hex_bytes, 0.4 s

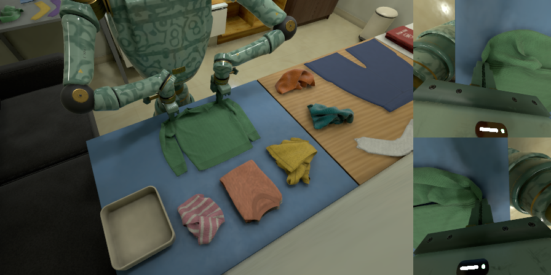R -147 727 598, 0 100 -1, -46 1 89, 4. L 75 725 714, -1 100 0, 44 0 -90, 4. Base. Camera 746, 2 83 56, 100 -2 0

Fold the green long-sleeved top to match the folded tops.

7FF8447F58067F97FFD498097BA7FC7FE7FA7DED4B800800800
